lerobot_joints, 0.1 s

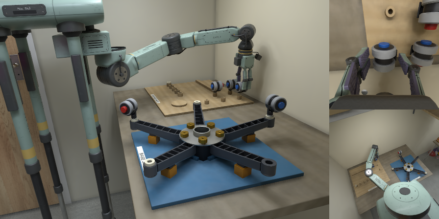R joints -31 104 89 72 -97 -98 140, 840 -36 98, 3 11 -99, 2 99 11, 63. Torso joints 594. Base. Camera 181 -1066 419, 23 91 -35, 96 -26 -6
{"j1.pos": -31.1, "j2.pos": 104.0, "j3.pos": 88.7, "j4.pos": 72.0, "j5.pos": -97.4, "j6.pos": -98.4, "j7.pos": 140.2, "grip.pos": 52, "t1.pos": 594.2, "forward.pos": 0.0, "left.pos": 0.0, "turn_left.pos": 0.0}

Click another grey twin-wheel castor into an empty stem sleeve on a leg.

{"j1.pos": -31.1, "j2.pos": 104.0, "j3.pos": 88.7, "j4.pos": 72.0, "j5.pos": -97.3, "j6.pos": -98.4, "j7.pos": 140.2, "grip.pos": 19, "t1.pos": 594.2, "forward.pos": 0.0, "left.pos": 0.0, "turn_left.pos": 0.0}
